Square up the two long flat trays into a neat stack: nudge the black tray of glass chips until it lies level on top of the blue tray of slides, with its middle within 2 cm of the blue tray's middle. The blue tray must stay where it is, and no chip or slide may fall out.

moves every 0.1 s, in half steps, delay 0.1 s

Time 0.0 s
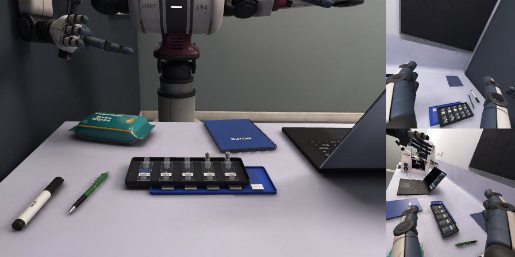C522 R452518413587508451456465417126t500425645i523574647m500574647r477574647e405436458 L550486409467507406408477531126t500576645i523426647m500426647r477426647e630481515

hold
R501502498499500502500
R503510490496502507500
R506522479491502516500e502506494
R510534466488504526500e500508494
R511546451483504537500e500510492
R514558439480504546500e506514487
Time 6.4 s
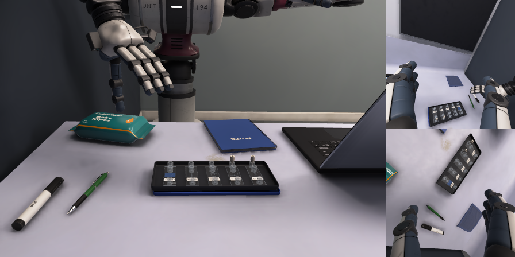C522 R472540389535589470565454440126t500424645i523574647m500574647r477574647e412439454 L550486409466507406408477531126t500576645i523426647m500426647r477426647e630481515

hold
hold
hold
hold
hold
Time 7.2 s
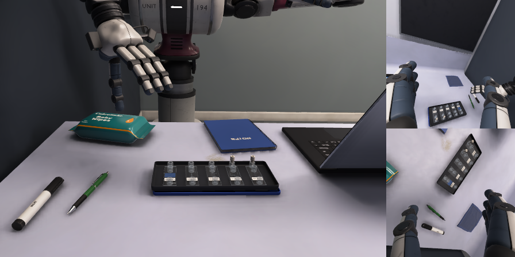C522 R472540389535589471565454440126t500424645i523574647m500574647r477574647e412439454 L550486409466507406408477531126t500576645i523426647m500426647r477426647e630481515

done
